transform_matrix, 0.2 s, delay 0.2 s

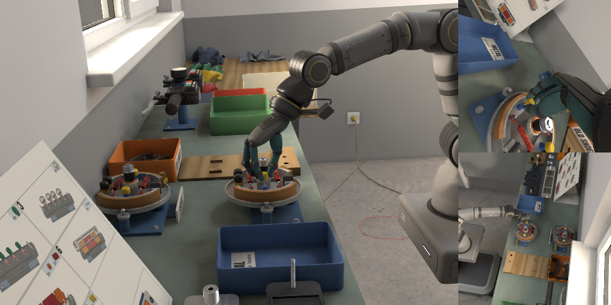R 523 167 94, 0 0 -100, 94 35 0, 8, tips 12 29 104, 21 48 105, 5 50 105. Base. Camera 569 1071 463, 2 -94 -34, -100 0 -5
matrix: -0.347 0.938 -0.001 0.523 0.938 0.347 0.002 0.167 0.002 0.000 -1.000 0.094; gripper: 0.008; thumb: 0.012 0.029 0.104; index: 0.021 0.048 0.105; middle: 0.005 0.050 0.105
base: 0.000 0.000 0.000

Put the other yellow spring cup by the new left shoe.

matrix: -0.347 0.938 0.014 0.522 0.937 0.346 0.035 0.168 0.028 0.025 -0.999 0.086; gripper: 0.000; thumb: 0.013 0.038 0.101; index: 0.019 0.043 0.103; middle: 0.005 0.046 0.104
